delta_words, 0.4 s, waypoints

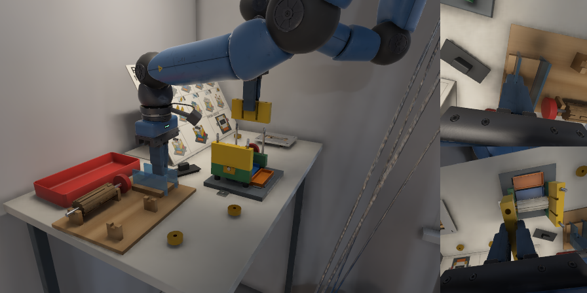R 79 145 706, 0 100 0, -46 0 -89, 15. L -135 280 611, 0 100 0, -42 0 -91, 3. Base. Camera 326, 1 34 94, 100 -2 0

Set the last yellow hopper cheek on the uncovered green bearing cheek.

R down 27 cw 1 close 8 L right 0 close 3 B500500500
